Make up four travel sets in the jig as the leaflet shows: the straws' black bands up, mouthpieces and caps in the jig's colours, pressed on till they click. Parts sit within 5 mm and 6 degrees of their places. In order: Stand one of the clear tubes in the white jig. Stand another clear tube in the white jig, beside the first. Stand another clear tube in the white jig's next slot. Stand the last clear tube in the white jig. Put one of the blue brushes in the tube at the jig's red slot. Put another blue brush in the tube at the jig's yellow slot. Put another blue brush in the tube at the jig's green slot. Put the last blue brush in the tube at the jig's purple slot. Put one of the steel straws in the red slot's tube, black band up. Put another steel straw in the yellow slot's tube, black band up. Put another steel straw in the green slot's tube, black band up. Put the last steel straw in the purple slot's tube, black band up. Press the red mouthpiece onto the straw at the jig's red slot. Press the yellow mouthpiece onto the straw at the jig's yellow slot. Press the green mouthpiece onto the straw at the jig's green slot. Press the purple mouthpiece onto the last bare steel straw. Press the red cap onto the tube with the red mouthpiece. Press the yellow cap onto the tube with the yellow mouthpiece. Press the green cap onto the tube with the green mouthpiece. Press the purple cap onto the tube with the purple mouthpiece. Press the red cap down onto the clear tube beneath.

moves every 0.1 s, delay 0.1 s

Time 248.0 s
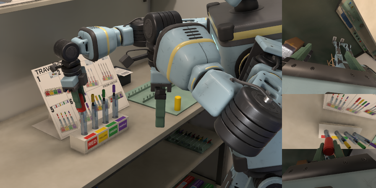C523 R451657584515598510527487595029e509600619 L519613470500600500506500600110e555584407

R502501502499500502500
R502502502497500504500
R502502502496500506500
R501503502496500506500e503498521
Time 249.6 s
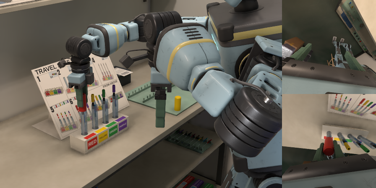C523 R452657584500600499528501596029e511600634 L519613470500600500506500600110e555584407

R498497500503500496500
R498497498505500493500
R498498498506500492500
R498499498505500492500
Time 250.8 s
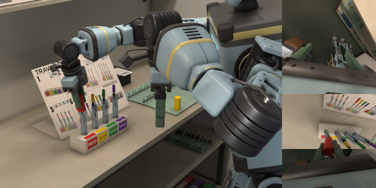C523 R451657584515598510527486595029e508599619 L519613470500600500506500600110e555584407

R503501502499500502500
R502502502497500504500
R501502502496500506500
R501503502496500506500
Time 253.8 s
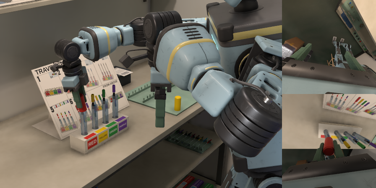C523 R452658584514599509527488595029e509600621 L519613470500600500506500600110e555584407

R501501501497500506500
R501501501496500506500
R501502500496500505500
R500502500496500505500
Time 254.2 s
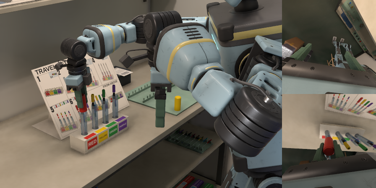C523 R452658584506600504528494596029e510599628 L519613470500600500506500600110e555584407

R500502500497500505500
R500501500498500504500
R500501500
R500501500499500501500
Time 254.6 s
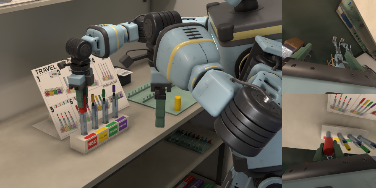C523 R452659584500600500528500596029e511600634 L519613470500600500506500600110e555584407

hold
R500500500
hold
hold
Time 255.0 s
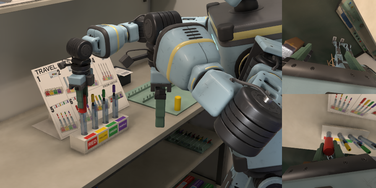C523 R452659584499600499528501596029e512600634 L519613470500600500506500600110e555584407

hold
R500504500
R500507500
R500510500
R500510500
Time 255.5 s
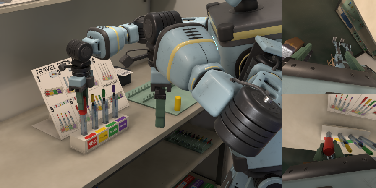C523 R452661584499600499528501596029e512601634 L519613470500600500506500600110e555584407

R501513500
R501515501
R500515501
hold
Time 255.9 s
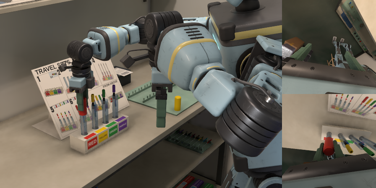C523 R452661584498600499528501596029e512602634 L519613470500600500506500600110e555584407

hold
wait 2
R501510501
R501506501
R501502501
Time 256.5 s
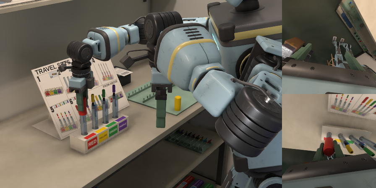C523 R452661584498600499528501596029e512602634 L519613470500600500506500600110e555584407

R501498500
R501495500
R500493500
R500496500
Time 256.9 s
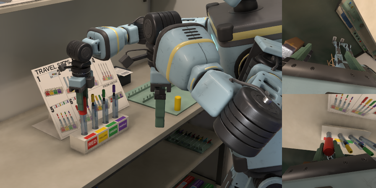C523 R452660584499600499528501596029e512601634 L519613470500600500506500600110e555584407

hold
hold
hold
hold
hold
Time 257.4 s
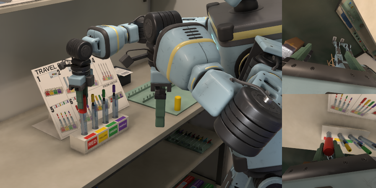C523 R452659584499600499528501596029e512601634 L519613470500600500506500600110e555584407

R501502500
R501504500
R501505500
R500505500500500500513
hold
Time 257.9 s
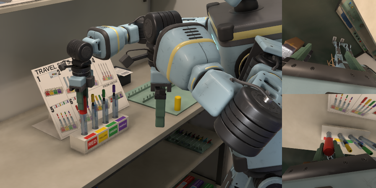C523 R452661584499600500528501596029e512602634 L519613470500600500506500600110e555584407

hold
R501501500
hold
R500501501
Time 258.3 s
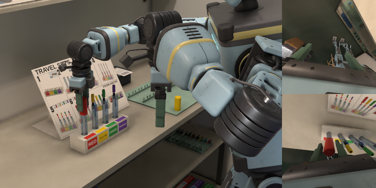C523 R453661584499600500528501596042e512602634 L519613470500600500506500600110e555584407

hold
hold
hold
R500491500e499492500
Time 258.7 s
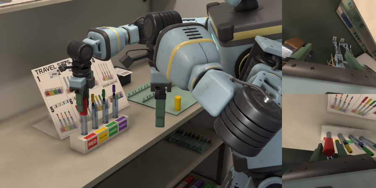C523 R452661584499600500528501596042e512602634 L519613470500600500506500600110e555584407

R500481500e498487500
R500474500e499486501
R503473502e500487504
R512474513e506487519
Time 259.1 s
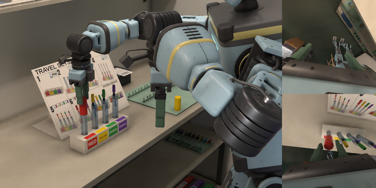C523 R453651585499600500528501596042e512596636 L519613470500600500506500600110e555584407

R523479526500500499510e513489535
R533487537
R540496542
R542501543
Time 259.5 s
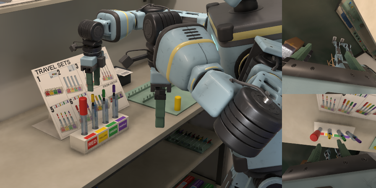C523 R467645600499600500528501596052e521593655 L519613470500600500506500600110e555585407

R543505542
R544507542e540501544
R544509542e544501541
R544511541e547503537
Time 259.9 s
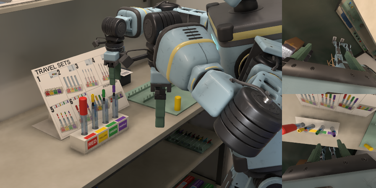C523 R486648618499600499528501596052e539594675 L519613470500600500506500600110e555584407

R545514540
R545515538
R544516538
R544518537
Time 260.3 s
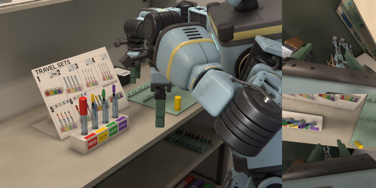C523 R506655635499600499528501596052e562596689 L519613470500600500506500600110e555584407

R544519536
R545521535
R545523533
R545525532
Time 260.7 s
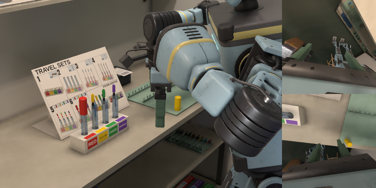C523 R525664651499600499528501596052e588596694 L519613470500600500506500600110e555584407

R544526531
R542528528e549494495
R539529524
R528523517
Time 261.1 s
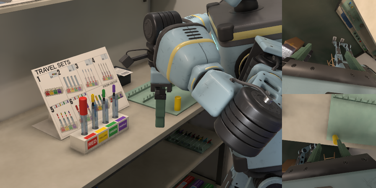C523 R543677663499600499528501596052e609593692 L519613470500600500506500600110e555585407

R519517510
R509509504
hold
hold
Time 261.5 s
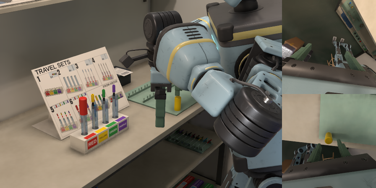C523 R549681666499600499528501596052e613591691 L519613470500600500506500600110e555584407

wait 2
R499509500500501500494
R498518500
R498520500
R499518500
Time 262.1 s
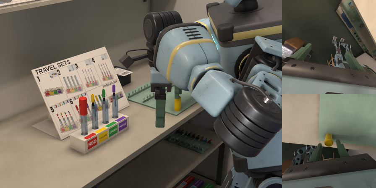C523 R548688666500600499529501596046e609592692 L519613470500600500506500600110e555584407

R500518500
R500517500
R500515500
R500513500
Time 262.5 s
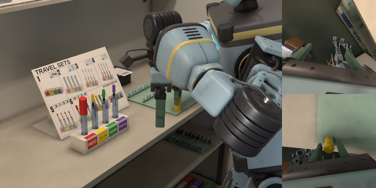C523 R548695666500600499529501596046e604594693 L519613470500600500506500600110e555584407

R501508500
hold
hold
R500500499500500501460
